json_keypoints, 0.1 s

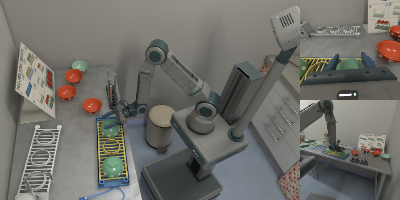R 523 -261 895, 88 -19 -43, -22 -98 -1, 70. Base. Camera 839 585 2047, -40 -56 -72, -87 47 11
{"arm": {"points": [416.9, -237.4, 946.2, 532.7, -216.9, 895.2, 513.0, -304.7, 894.4]}, "base": [0.0, 0.0, 0.000]}

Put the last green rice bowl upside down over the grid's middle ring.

{"arm": {"points": [420.6, -248.7, 967.2, 528.8, -258.8, 910.5, 515.4, -306.7, 915.6]}}
